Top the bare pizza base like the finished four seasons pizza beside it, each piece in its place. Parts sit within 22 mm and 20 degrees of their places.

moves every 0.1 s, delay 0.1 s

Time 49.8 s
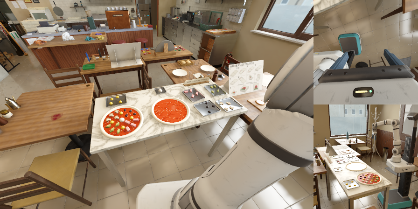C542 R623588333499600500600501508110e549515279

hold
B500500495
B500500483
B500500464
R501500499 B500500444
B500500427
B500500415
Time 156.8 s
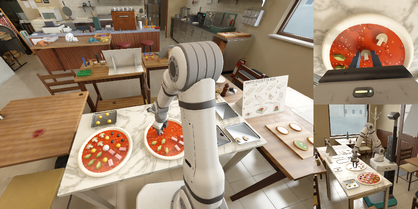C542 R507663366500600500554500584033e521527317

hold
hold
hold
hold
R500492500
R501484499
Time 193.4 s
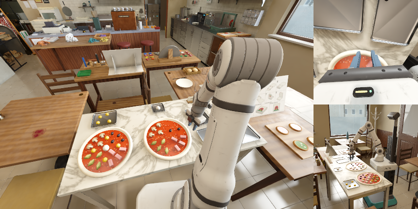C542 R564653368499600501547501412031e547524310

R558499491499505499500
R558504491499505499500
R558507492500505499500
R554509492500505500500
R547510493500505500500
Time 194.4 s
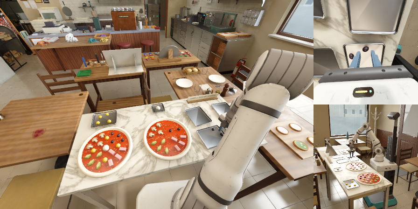C542 R606660361499600500535500406031e568531313

hold
hold
hold
R500501501500497500500
R500503501500494500500
R500507501500495500500
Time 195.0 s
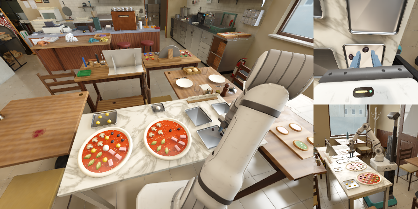C542 R606660361500600500538500407031e569531313

R500510500
R500509500
R500506500
hold
hold
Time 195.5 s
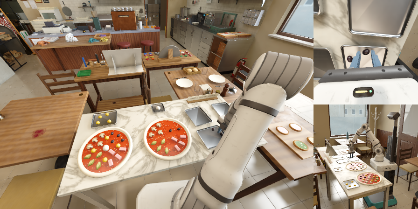C542 R606664361500600500541500409031e570533315

R500500500500500500490
hold
hold
hold
hold
hold
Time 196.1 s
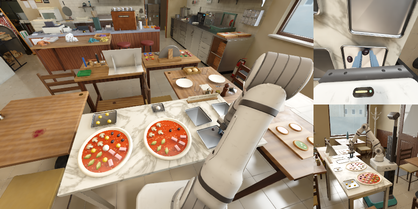C542 R606664361500600500541500409022e570533315

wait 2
R500496500
R500492499
R501486499
R499482500500499500500
R491481503500494500500
R480481505500487500500
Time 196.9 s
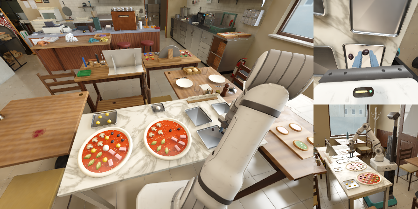C542 R605658361500600500542501409022e567529312

R468483507499479500500
R459486509500474500500
R452490512500470500500
R448492513500468500500
R446495513500467500500
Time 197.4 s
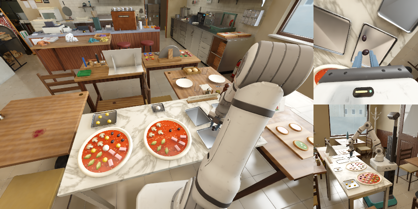C542 R585650367500600500578500437022e554524309

R446498512500467500500
R447500512499467501500
R447501513499467501500
R446503513500466501500
R447504513501467500500
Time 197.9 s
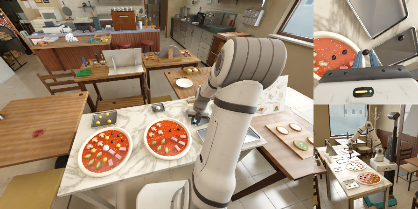C542 R556650374500600500600500495022e542524312

R451504512500470500500
R457504511500473501500
R468503508500479501500
R479503505500486501500
R489505502500493501500
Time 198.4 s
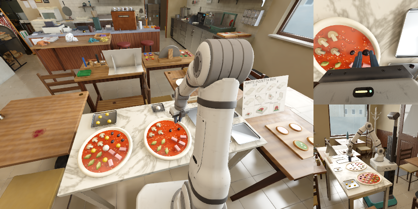C542 R534652379500600500590500543022e533526316

R496506501
R500504500500500500500
hold
hold
hold
R501508500500493500500
